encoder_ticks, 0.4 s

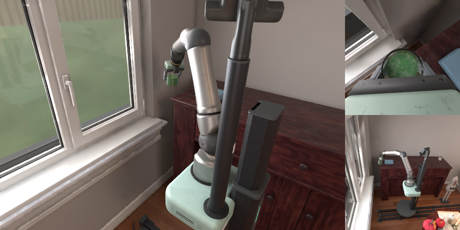R joints 22 20 -20 91 16 42 -18, 536 -367 1126, 40 -24 -88, -51 -86 0, 79. Torso joints 518. Base. Camera -263 667 1559, 53 -70 -47, -79 -61 1
2303,2278,1824,3087,2229,2530,1845,79,518,0,0,2048

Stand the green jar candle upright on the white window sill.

2244,2321,1888,3097,2238,2471,1824,69,518,0,0,2048
